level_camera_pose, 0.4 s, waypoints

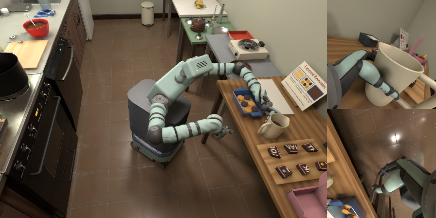R 391 909 650, 76 35 55, -28 94 -20, 32, tips 13 17 104, 18 61 105, 3 62 106. L 710 922 713, -24 37 -90, -96 1 26, 81, tips 13 18 100, 18 -84 105, 4 -82 105. Base. Camera 1858, 3 75 66, 100 -4 0
R598727412576535555472594480032t500500500i500500500m500500500 L678730428476537410404501526081t500500500i500500500m500500500 B500500500

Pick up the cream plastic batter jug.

Rt499500500i500501500m500501499 L678724428476537410404501526072t497479505i500528501m501519499
